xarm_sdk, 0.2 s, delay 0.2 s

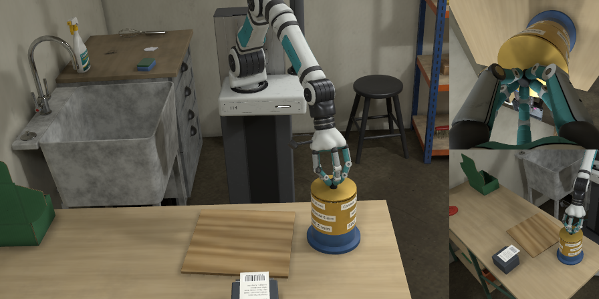R 680 301 1027, 39 14 -91, -59 80 -13, 16, tips 0 -17 146, 16 -5 146, 9 13 146, -9 12 146, -15 -5 146. Camera 2087 262 1972, -85 -16 -51, -13 99 -10
arm.set_servo_cartesian([679.9, 300.6, 1027.2, -172.1, 23.1, -140.3])
arm.set_gripper_position(86)
arm.move_thumb(0.0, -16.8, 146.4)
arm.move_index(16.4, -5.5, 145.7)
arm.move_middle(9.4, 13.1, 146.2)
arm.move_ring(-8.8, 12.4, 145.8)
arm.move_little(-15.4, -4.5, 146.1)

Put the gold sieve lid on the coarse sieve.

arm.set_servo_cartesian([679.7, 299.8, 1019.6, -172.0, 23.1, -140.3])
arm.set_gripper_position(9)
arm.move_thumb(0.0, -12.4, 144.4)
arm.move_index(11.2, -3.6, 143.2)
arm.move_middle(5.7, 8.5, 143.6)
arm.move_ring(-5.5, 7.3, 142.8)
arm.move_little(-9.5, -3.1, 143.1)
